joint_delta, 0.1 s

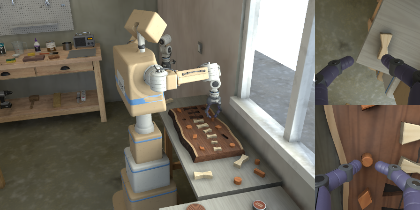R joints 91 0 -112 66 -70 10 -16, 435 -99 77, 0 0 -100, -99 11 0, 19, tips 0 -17 145, 0 19 146. L joints 120 66 -123 124 -79 6 -104, 299 400 166, 0 0 -100, 34 -94 0, 40, tips 0 29 146, 0 -28 147. Torso joints 597. Base. Camera -384 -1566 996, 26 85 -45, 95 -31 -4

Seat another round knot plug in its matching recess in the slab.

R500499499498500501499502t500500501i500499501 L500500500500500500500501t500500500i500500500 B500500500
